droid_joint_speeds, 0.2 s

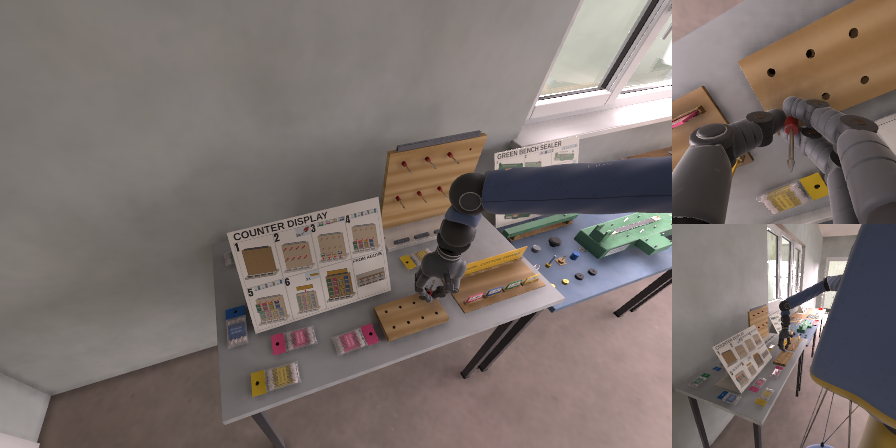R joints 88 55 -113 119 -68 -13 75, 596 -327 833, 0 0 -100, 24 97 0, 0, tips 0 -9 176, 15 8 177, -15 7 178. Torso joints 777. Base. Camera 138 -14 1596, 71 -5 -70, -8 -100 0

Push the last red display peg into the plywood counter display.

[0.01, -0.02, -0.08, -0.02, 0.08, -0.02, -0.01, 1.00, 0.000, 0.000, 0.000, 0.000, 0.000, 0.000, 0.000, 0.000, 0.000, -0.002, 0.000, 0.000, 0.00]
